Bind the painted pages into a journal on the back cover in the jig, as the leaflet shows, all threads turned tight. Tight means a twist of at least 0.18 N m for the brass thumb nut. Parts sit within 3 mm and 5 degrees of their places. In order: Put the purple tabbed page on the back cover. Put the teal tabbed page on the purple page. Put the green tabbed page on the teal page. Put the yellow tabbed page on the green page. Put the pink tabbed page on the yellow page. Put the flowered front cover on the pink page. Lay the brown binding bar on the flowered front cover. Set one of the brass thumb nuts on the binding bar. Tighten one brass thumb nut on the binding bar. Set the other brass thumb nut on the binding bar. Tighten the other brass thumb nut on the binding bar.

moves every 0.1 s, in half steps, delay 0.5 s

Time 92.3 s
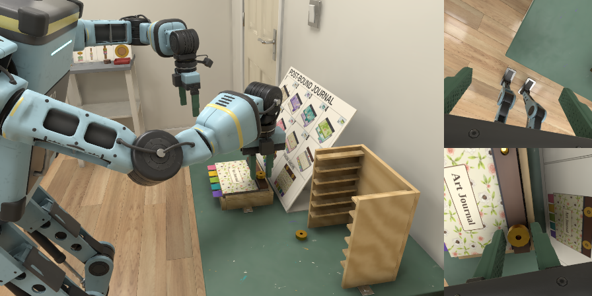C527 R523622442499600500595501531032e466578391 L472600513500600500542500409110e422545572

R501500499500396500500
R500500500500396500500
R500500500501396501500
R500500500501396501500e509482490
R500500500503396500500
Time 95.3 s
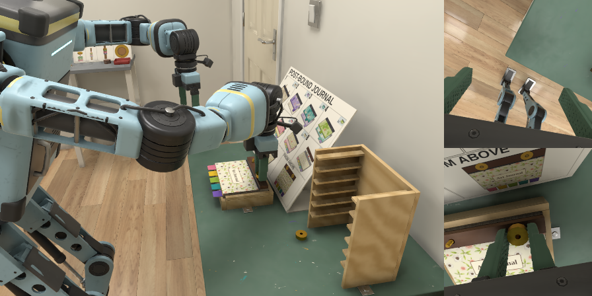C527 R523621441499600500518501402025e474562382 L472600513500600500542500409110e422545572

R500500500497606500500
R500500500497604500500
R500500500499604499500e497508500
R499500499500604500500
R499500499499604501500
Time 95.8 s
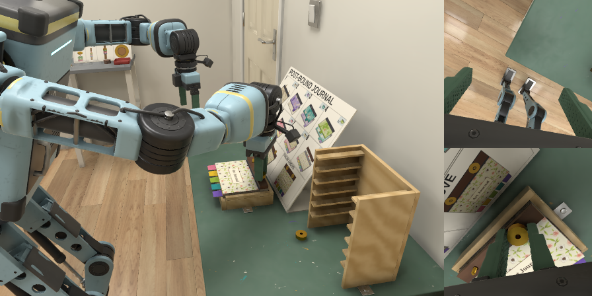C527 R523621441499600501450500413025e473564383 L472600513500600500542500409110e422545572

R500500500499606501500
R500500500499606501500
R500500500500606500500
R500500500499604501500e496508504
R500500500499604501500
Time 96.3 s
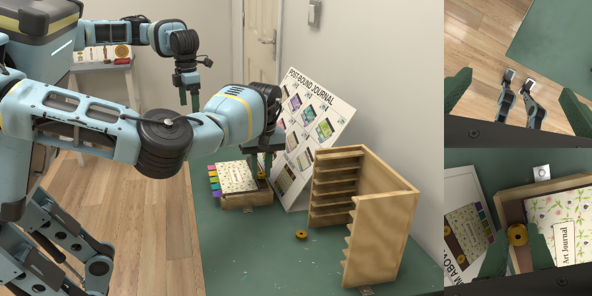C527 R523621441500600501400500493025e472567383 L472600513500600500542500409110e422545572

R500500500497604500500
R500500500499604499500
R500500500499604499500
R499500501500604500500
R499500501499604501500
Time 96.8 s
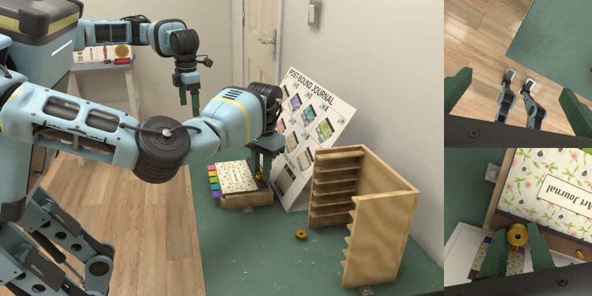C527 R523621441499600501439499579025e470570385 L472600513500600500542500409110e422545572

R500500500499604501500e494508510
R500500500499604499500
R500500500499604499500
R499500501499604501500
R500500500499604501500
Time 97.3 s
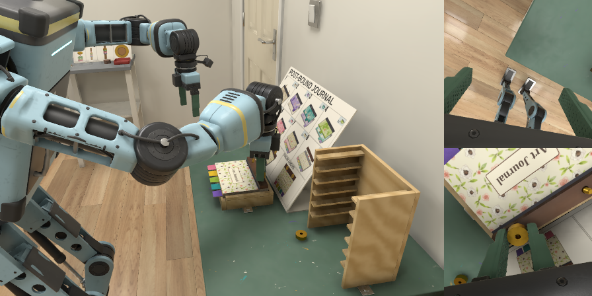C527 R523621441499600500522500597025e468575387 L472600513500600500542500409110e422545572

R500500500497604500490e491510513
R500500500499604499500
R500500500500596500500
R500500500500562500500
hold
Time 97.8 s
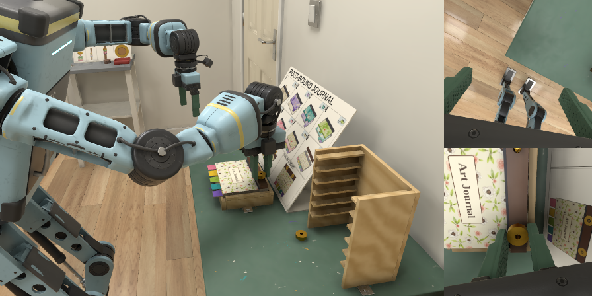C527 R523621441499600501596501526025e466578391 L472600513500600500542500409110e422545572

hold
R500500500500500500500
hold
hold
R500500500500482500510
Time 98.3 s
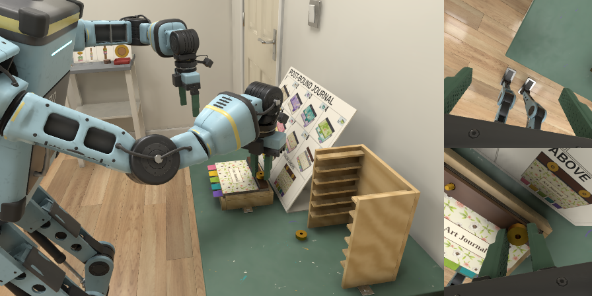C527 R523621441500600501584501445024e463581395 L472600513500600500542500409110e422545572

R500500500500460500508
R500500500500434500500
R500500500500410500500e513484482
R500500500501398501500
R500500500501396501500
R500500500501396501500
R500498500503396500500
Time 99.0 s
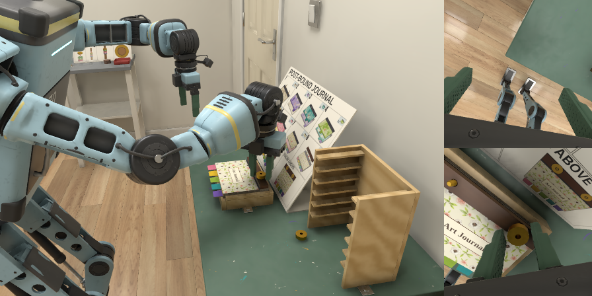C527 R523621441499600500590501457032e463581394 L472600513500600500542500409110e422545572

R500500500503396500500
R500500500500396500500
R500500500500396500500e512480487
R500500500501396501500
R501498499503396500500
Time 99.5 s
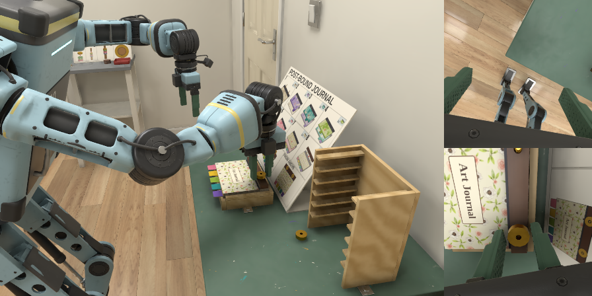C527 R523622441499600500593501536032e466577390 L472600513500600500542500409110e422545572

R500500500503396500500
R500500500500396500500
R500500500500396500500
R500500500500394500500
R500500500501394501500
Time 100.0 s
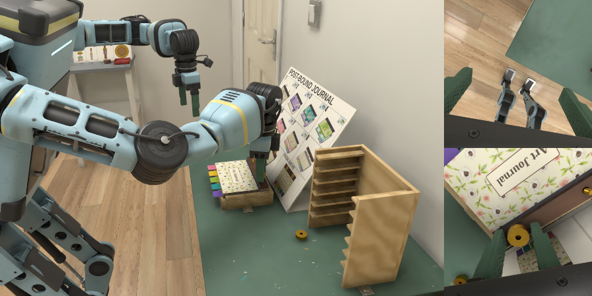C527 R523621441499600500513500599032e469573387 L472600513500600500542500409110e422545572

R500500500501396501500e508482491
R500500500501396499500
R500498500501396499500
R500500500501396501500
R500500500501396501500
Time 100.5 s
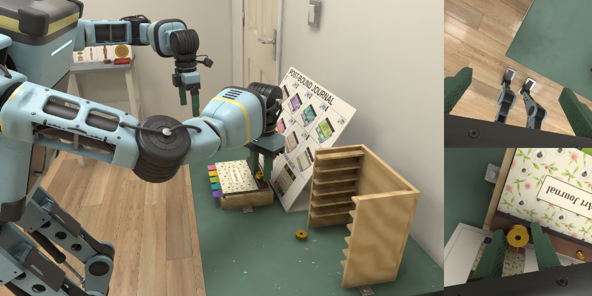C527 R523621441499600500425500566032e471570385 L472600513500600500542500409110e422545572

R500500500500394500500
R500500500501396499500
R500500500503396500500
R500500500501396501500e505484497
R500500500500404500500
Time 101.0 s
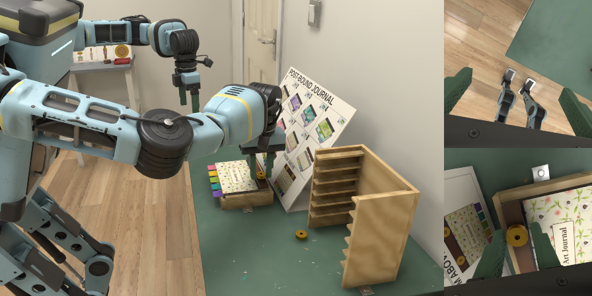C527 R523621441499600500403499475032e472566383 L472600513500600500542500409110e422545572

R500500500500438500500
hold
hold
R500500500500500500490
hold
